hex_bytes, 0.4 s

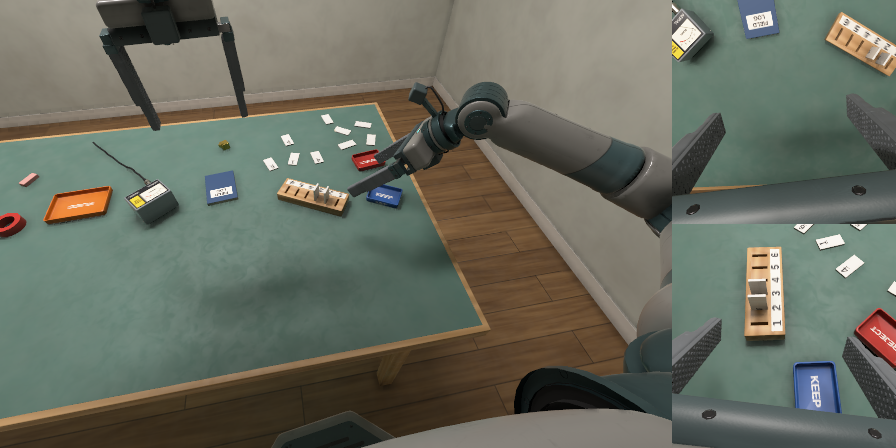R 72 470 524, -63 74 26, 47 10 88, 128. L -223 288 464, 0 100 0, 96 0 28, 128. Camera 577, 0 78 63, 100 0 0

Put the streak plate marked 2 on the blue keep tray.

9C169F8C683986B68D000800800800800800800000
